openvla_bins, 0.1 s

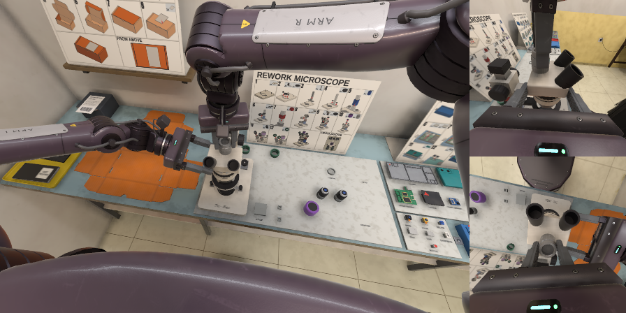R -26 -35 526, -1 57 82, -99 9 -8, 35. L -68 6 563, 93 29 21, -14 82 -55, 75. Base. Camera 671, 0 -57 -82

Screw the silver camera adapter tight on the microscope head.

128 128 128 128 127 128 66 128 128 128 128 128 128 154 128 128 128
